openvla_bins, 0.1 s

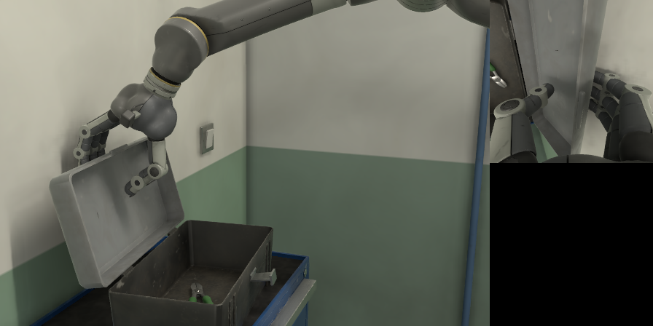R -237 14 1125, -51 79 34, -82 -56 9, 64, tips 0 -45 176, 30 42 178, 0 42 178, -30 42 178. Camera 526, 0 -97 -23

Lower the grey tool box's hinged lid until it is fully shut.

135 125 125 128 128 127 107 128 128 128 128 128 128 128 128 128 128 128 128
